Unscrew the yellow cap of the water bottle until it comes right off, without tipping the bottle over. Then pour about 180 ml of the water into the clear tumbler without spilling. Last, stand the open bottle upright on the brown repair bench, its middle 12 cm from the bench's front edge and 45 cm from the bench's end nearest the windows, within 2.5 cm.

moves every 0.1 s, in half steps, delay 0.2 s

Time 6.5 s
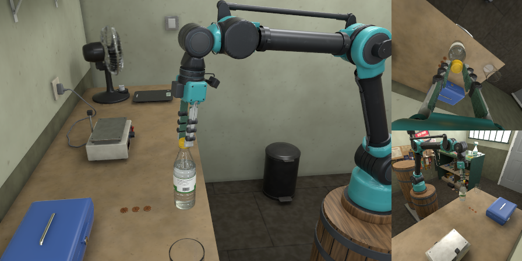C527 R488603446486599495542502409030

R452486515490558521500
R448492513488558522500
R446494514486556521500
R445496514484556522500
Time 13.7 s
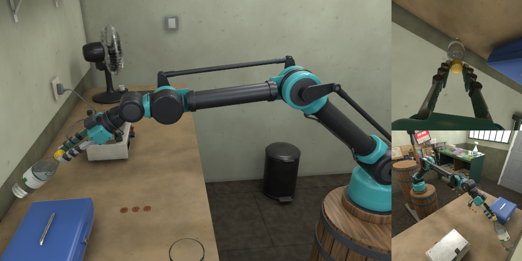C527 R396625463416554490532533411030

R487510502580438507500
R489508501568448506500
R489508501551460508500
R489508501530478505500
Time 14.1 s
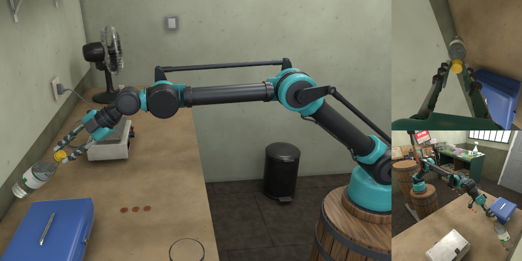C527 R396625462421559484560571465030

hold
hold
R501500502
R513488503502500504500
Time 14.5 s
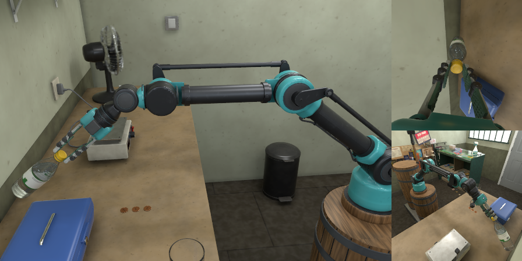C527 R396625463422561483563577486030

R527474504
R542462503501500502500
R561448505499500494500
R576436509498504483500
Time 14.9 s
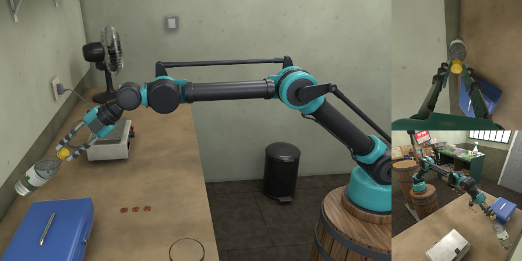C527 R400623463422561484563577487030

R585430513488516472500
R587432512477530463500
R588436514465548457500
R588444514459564458500
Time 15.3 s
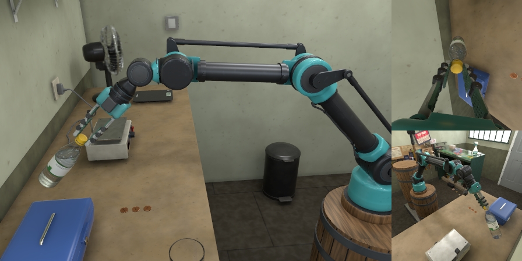C527 R415611465433573485574563477030

R586456515459576463500
R583466514461582463500
R582474512466586468500
R580478511472590471500
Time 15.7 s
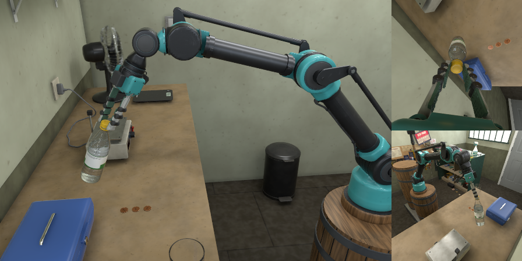C527 R433601468452587490564527428030

R580484511478592473500
R580490511483594475500
R581496510487596479500
R583498510491598482500
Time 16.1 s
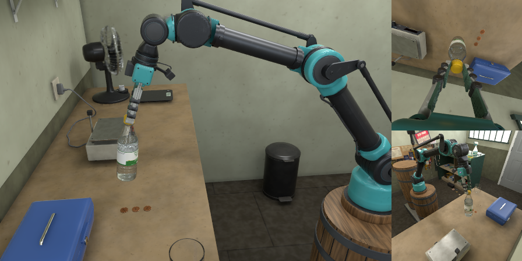C527 R450598471468595498508500400030

R583500510495598485500
R584502511498598487500
R586504510498598492500
R583504510498600496500
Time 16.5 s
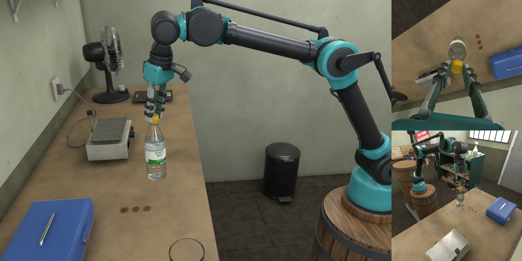C527 R467599473482598510440497420030

R572508509499600498500
R555512508499598498500
R522516504499592498500
R492518502499582498500
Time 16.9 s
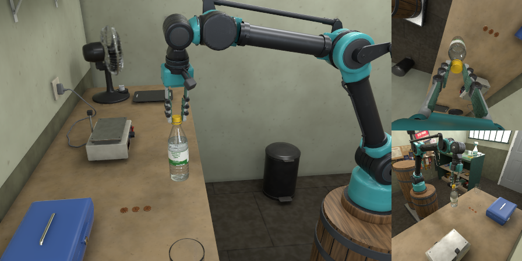C527 R483602475495598517402498480030

R465518497500556500500
R455514496500530500500
R454510494500514500500
R460508496500506500500
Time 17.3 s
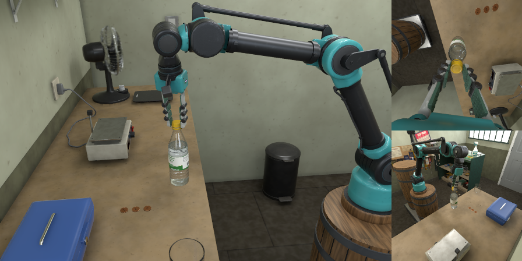C527 R479606475504598517405499530030

R477510498
R493510499
hold
hold
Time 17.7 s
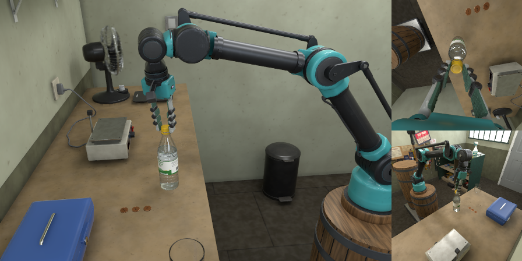C527 R472610475506598517406499535030

R502498499498502501500
hold
hold
R504498500500454500500
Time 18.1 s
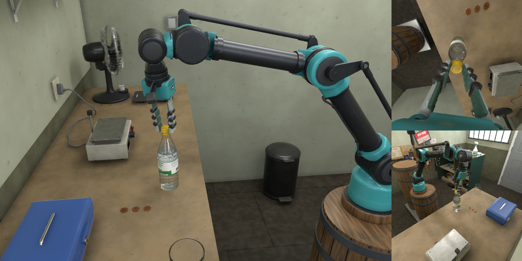C527 R472610475506598517406499535030

R504498500500410500500
R504498500500394500500
R503498501500392500500
R504498503500392500500
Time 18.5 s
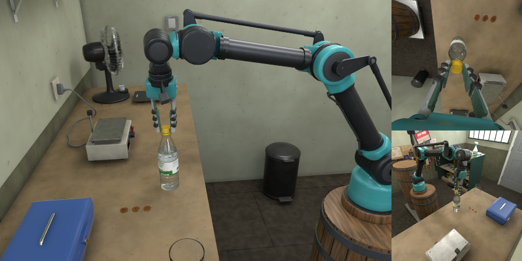C527 R472610475498598518400500494030

R504498503500392500500
R504498503500392500500
R504498503500392500500
R503496501500392500500
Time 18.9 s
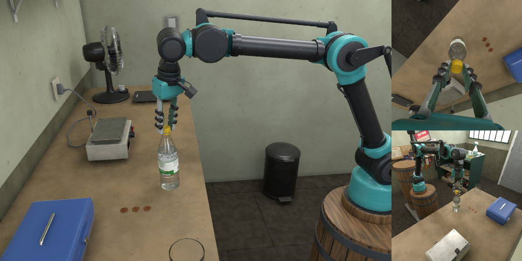C527 R473610475486598512435500424030

R503496501500392500500
R504496503500392500500
R503496501502392499500
R501496502502392499500
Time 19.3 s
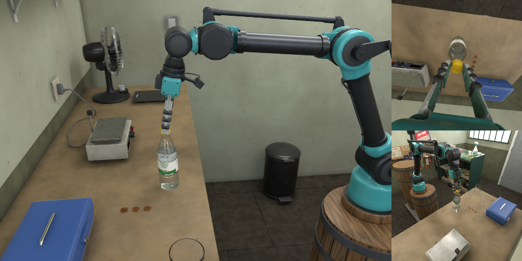C527 R473610475481598498510500400030

R501496502502392499500
R501496502502392499500
R501496502502392499500
R500496500502392499500
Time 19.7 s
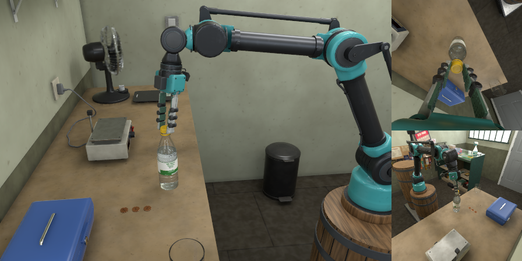C527 R473610476488598486578501438030

R500496500502394499500
R500496500503394501500
R500494500501400502500
R502492499500436500500
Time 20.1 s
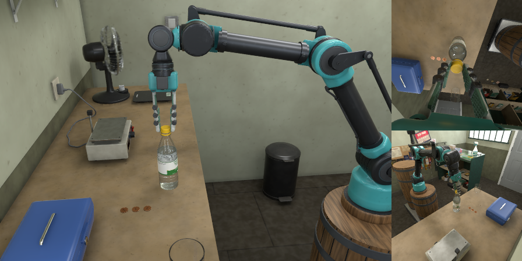C527 R472610476502599483599501513030

R502488499500476500500
R502482499
R502478499500500500500
R504472500
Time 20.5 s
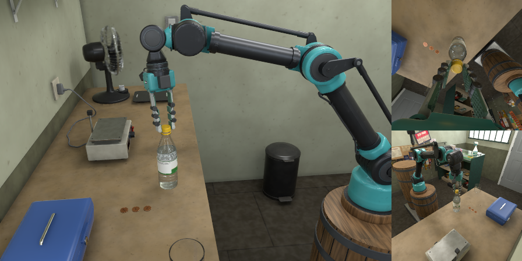C527 R472609476508599485587501549030

R504470500
R504470498
R502474499
R502482499
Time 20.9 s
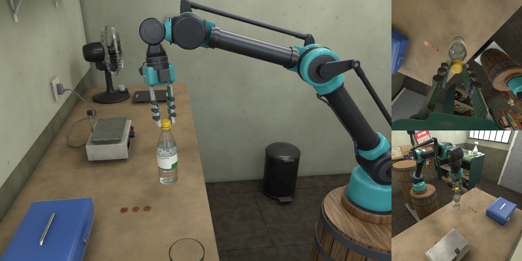C527 R472604476508599485587501549030

hold
hold
hold
hold
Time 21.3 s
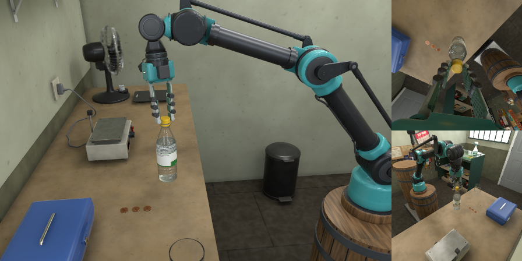C527 R472602476508599485587501549030

hold
R504492498
hold
hold
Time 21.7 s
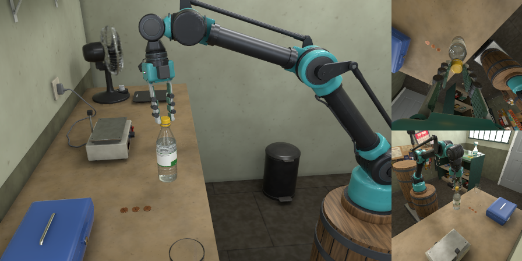C527 R472602476508599485587501549030

hold
R503496501500512500500
R503498501500526500500
R504500500500544500500
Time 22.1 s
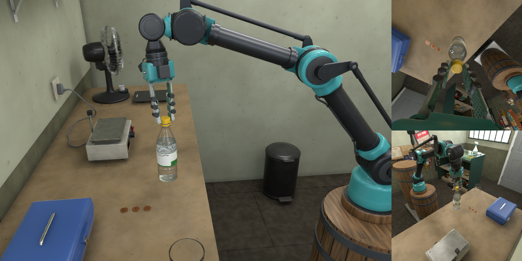C527 R472602476508599485587501549030

R504502500500560500500
R504504500500576500500
R504504500500588500500
R504504500500594500500
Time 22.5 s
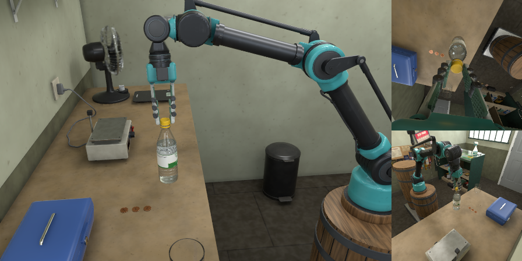C527 R472603476502599483599500513030

R504506500500596500500
R505506497500596500500
R505506497501592502500
R504504498501582502500
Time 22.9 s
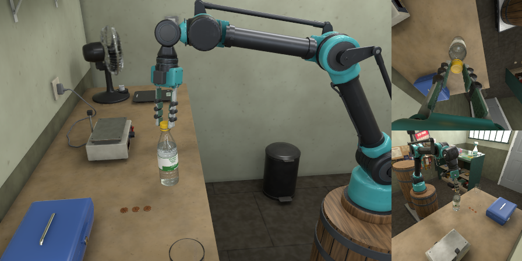C527 R472606476491598485584500446030

R504502500500568500500
R502500499500548500500
R504502498500530500500
R504506498500514500500
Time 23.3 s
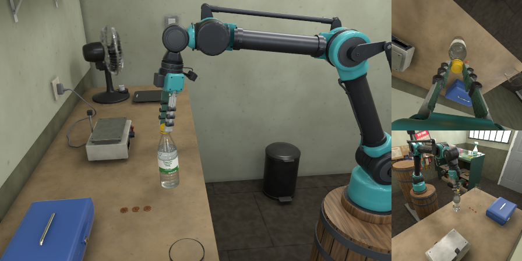C527 R473608476484598493542500409030

R503508501
R503504501
R502504499500500500500
hold
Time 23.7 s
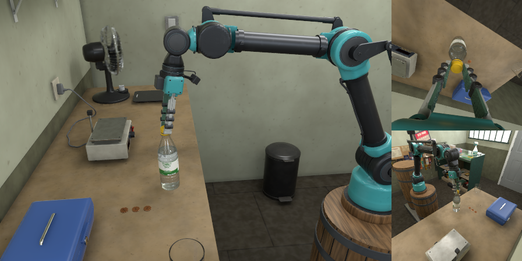C527 R473610475483598494533500406030

hold
hold
R500502500500480500500
R500502500500458500500
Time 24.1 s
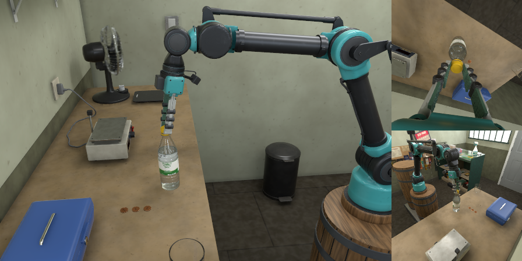C527 R473610475483598494533500406030

R500502500500438500500
R500502500500422500500
R498502501499408498500
R498502501499400498500
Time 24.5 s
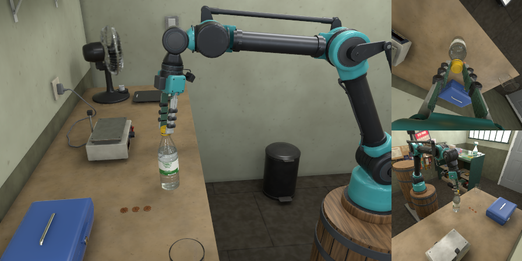C527 R473610475486598489563501422030

R500502500500396500500
R500502500500394500500
R498502501502394499500
R497502499500396500500
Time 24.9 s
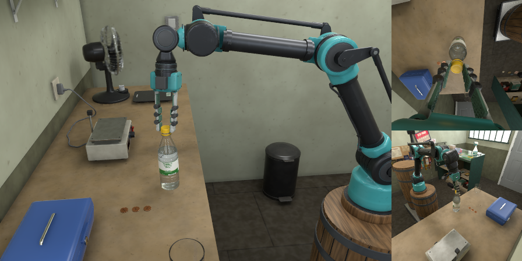C527 R473610476497598483599500484030

R499502498500398500500
R499502498500400500500
R501502497501410502500
R501500497501426502500
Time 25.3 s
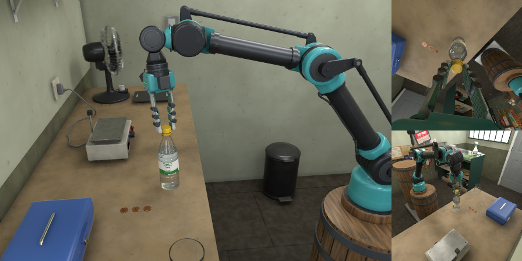C527 R472610476510598486583500556030

R501496497500456500500
R501492497
R502484499
R502476499
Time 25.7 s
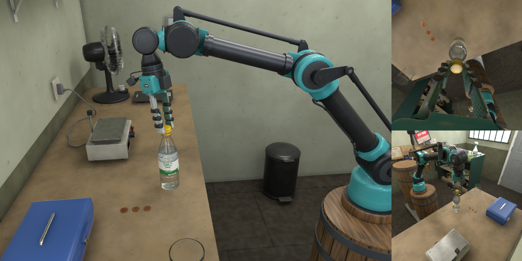C527 R472609476515598492551500586030

R503472501
R503474501
R503474501
R504478498
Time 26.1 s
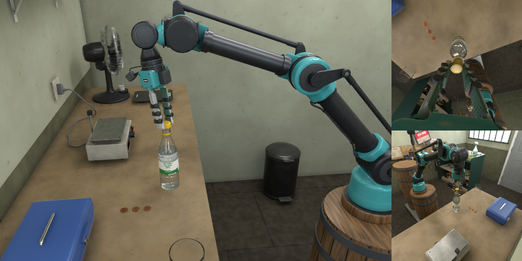C527 R472605475515598491551500586030

R504486498
hold
R503496501
hold
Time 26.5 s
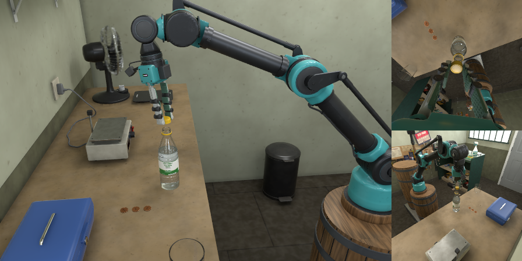C527 R472602475515598491551500586030

R504496503
R510494515500504500500
R516494532500512500500
R523496551498534501500
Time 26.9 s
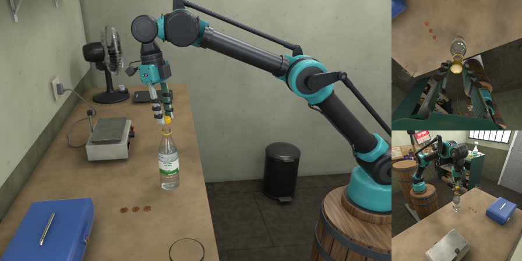C527 R472602476515598491551500586030

R529498557501556502500
R528500555501568502500
R524504544500572500500
R518510536500574500500
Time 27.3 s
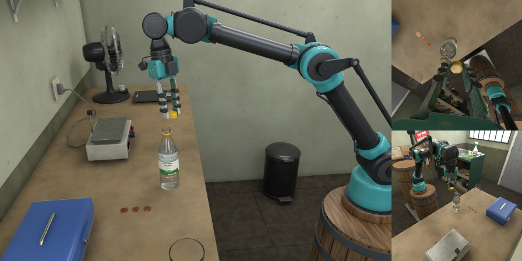C527 R477602487511599487575500566030

R517512529502574499500
R514514524500574500500
R513516522500574500500
R513520521500574500500
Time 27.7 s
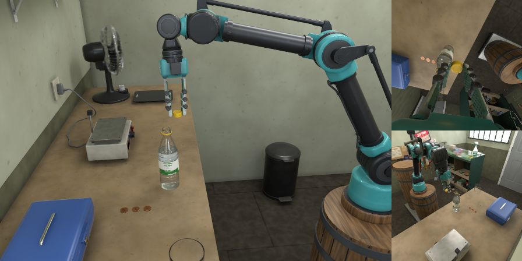C527 R480605494503598483598500517030

R513522518502572499500
R513526516502572499500
R510528515501574502500
R509532513501574502500
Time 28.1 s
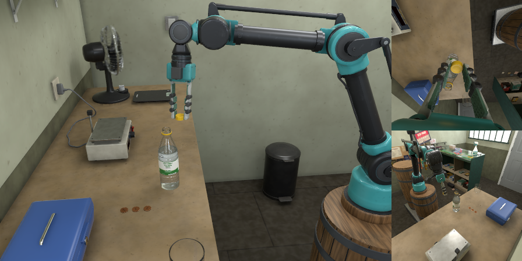C527 R483610499494598484593500463030

R511536512500574500500
R508544512500574500500
R507550510500574500500
R507560510502574499500
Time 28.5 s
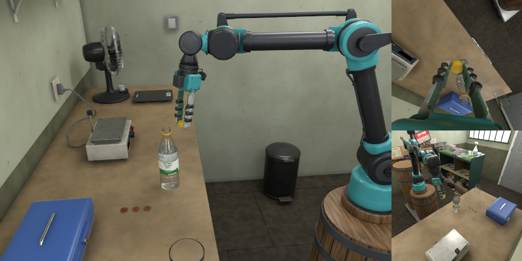C527 R484618502486598489560500420030

R508572507500570500500
R507590505500558500500
R505602506500544500500
R502596504499524498500
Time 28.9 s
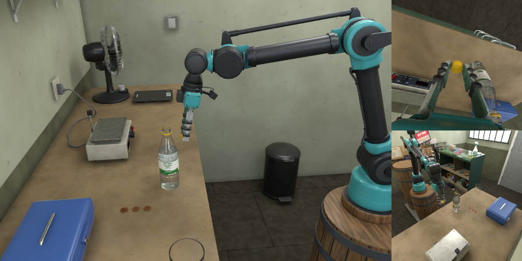C527 R485634504482598498511500401030

R503582501499508498500
R503564501
R503548501
R502532499
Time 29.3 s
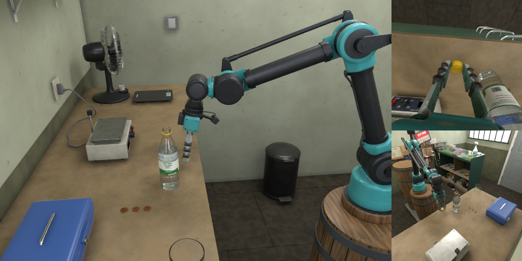C527 R486654505482598500495500400030

R502520499502500499516
R502508499
R502500499500500500500
hold
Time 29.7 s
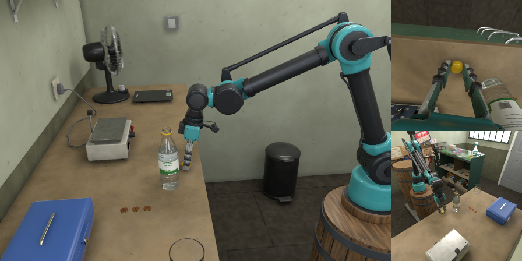C527 R486661505483598501496500400030

hold
hold
hold
hold
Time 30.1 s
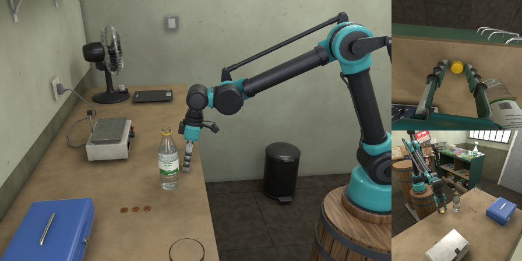C527 R486661505483598501495500400046

R501482497
R500464496496504502500
R502450490483518506500
R502444486469534509504
R503454483458544510500
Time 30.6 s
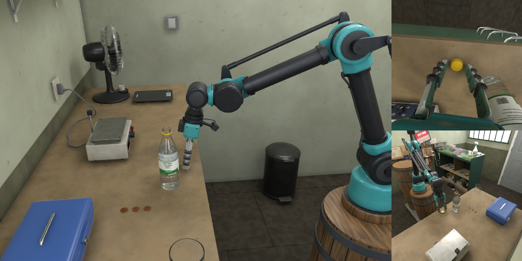C527 R486658504482598500494499400046

R500466482454548510512
R500476482453548508500
R501482484454546506517
R503484483452546506500
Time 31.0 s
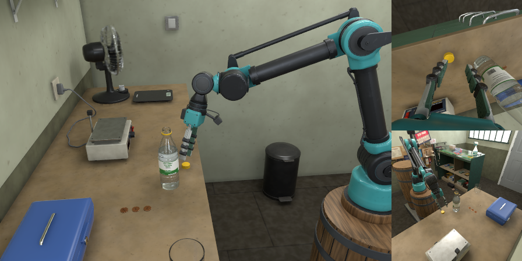C527 R485649501473594480466471410051

R501486484451546505513
R501488484449544501500
R501490484448540499512
R501490484446540500500
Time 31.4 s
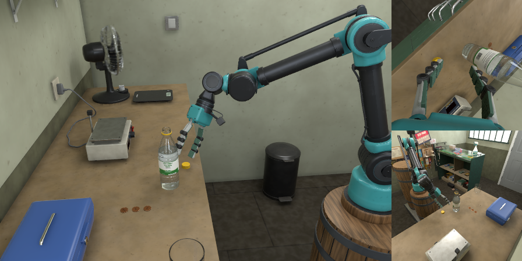C527 R485645497459582460442443442073

R501490484445538498511
R501492484445536497500
R500492487444534495508
R502494486443532493500
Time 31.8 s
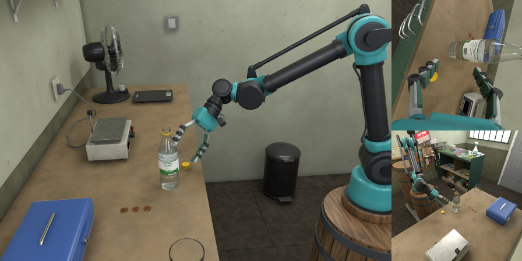C527 R485644494445563446430429489090

R501494484443528493500
R501496484440526492500
R502496486439524490500
R500498487439520490500
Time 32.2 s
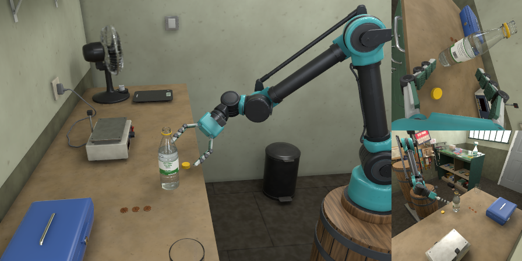C527 R485643491433541438430438535098

R501500484438516489503
R501502484438514489500
R502504486443512489500
R502508490455506491500
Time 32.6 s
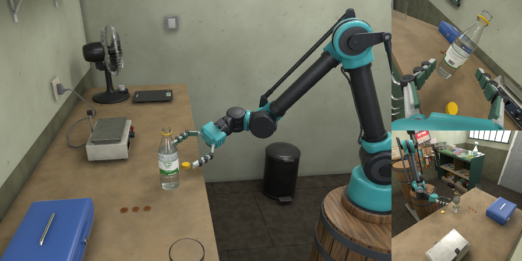C527 R485643488425517436434468569098

R503512492470502495503
R502508495486502498500
hold
hold
